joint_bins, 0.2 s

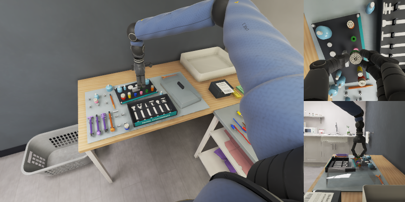R joints 100 32 -118 83 -68 11 -27, 882 -259 109, 0 0 -100, -98 21 0, 22, tips 0 -22 176, 15 23 178, -15 22 178. Torso joints 710. Camera 132 -36 766, 63 -26 -73, -38 -93 0

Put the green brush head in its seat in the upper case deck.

125 134 127 126 130 126 120 12 128 128 128 128 128 128 128 128 128 130
